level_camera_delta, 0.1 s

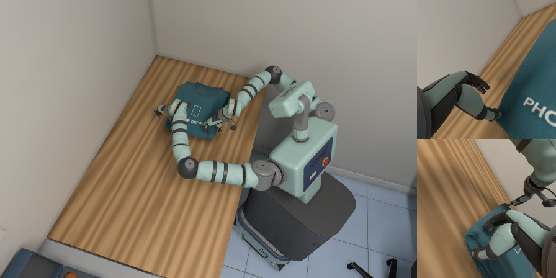R 82 1171 833, 8 100 5, -100 7 5, 48, tips 12 9 105, 18 70 105, 4 69 105. L -166 1172 908, -4 100 9, 84 8 -54, 48, tips 12 -9 105, 18 -69 106, 3 -70 105. Base. Camera 2061, 4 83 55, 100 -5 0

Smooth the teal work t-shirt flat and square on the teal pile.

R511480513500500500501t500500500i500500500m500500500 L524479508500500500501t500500500i500501500m500501500 B500500500
